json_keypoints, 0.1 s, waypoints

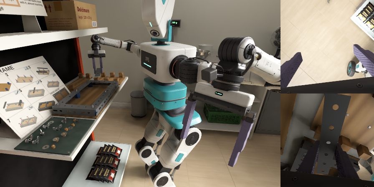R 367 -452 83, 7 38 -92, -98 18 0, 37. L 208 544 121, 25 9 -96, 36 -93 0, 128. Base. Camera 500 806 435, -33 -86 -40, -93 36 -1
{"right": {"points": [358.8, -497.3, 194.1, 395.2, -457.2, 83.3, 338.9, -446.8, 83.3]}, "left": {"points": [179.0, 532.7, 236.3, 235.2, 475.1, 120.6, 181.7, 612.8, 120.4]}, "base": [0.0, 0.0, 0.000]}

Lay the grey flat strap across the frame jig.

{"right": {"points": [384.8, -438.5, 193.9, 389.6, -391.3, 83.3, 369.3, -393.6, 83.3]}, "left": {"points": [178.2, 533.4, 236.2, 234.7, 475.5, 120.8, 181.2, 613.5, 120.3]}}
